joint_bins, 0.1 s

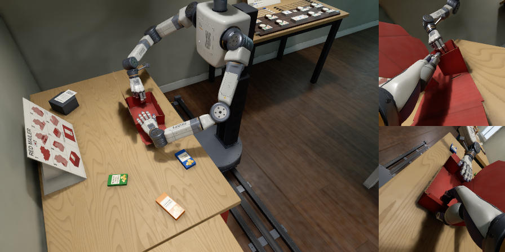R joints 47 41 -65 92 85 -59 -52, 501 -124 44, 3 -3 -100, 4 100 -2, 16, tips 16 35 124, 23 66 125, 7 66 124, -10 43 54, -22 41 51. L joints 37 29 -47 57 119 -71 -94, 532 119 8, -7 -51 -86, -6 86 -51, 27, tips 52 -106 74, 27 -143 97, 4 -154 102, -17 -145 97, -39 -123 84. Torso joints 752. Base. Camera 803 1122 1041, -32 -63 -71, -88 47 -1

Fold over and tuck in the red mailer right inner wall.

128 128 128 128 128 128 128 1 128 128 128 128 128 128 128 128 128 128 128 128 128 128 128 128 128 128 128 128 128 128 82 126 127 129 128 128 128 128 128 128 128 128 128 128 128 129 128 128 128 128
